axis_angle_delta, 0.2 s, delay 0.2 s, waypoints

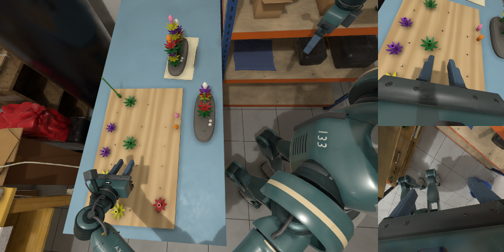R 307 -282 200, 0 0 -100, 0 -100 0, 110. L 473 485 99, 52 -56 -65, -73 -69 1, 30. Base. Camera 234 335 681, 30 -17 -94, -68 -73 -9

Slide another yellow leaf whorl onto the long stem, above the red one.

right position: 0.0 0.0 0.1
left position: 1.3 9.1 -2.0; rotation: 0.03 -0.02 1.00 13.2
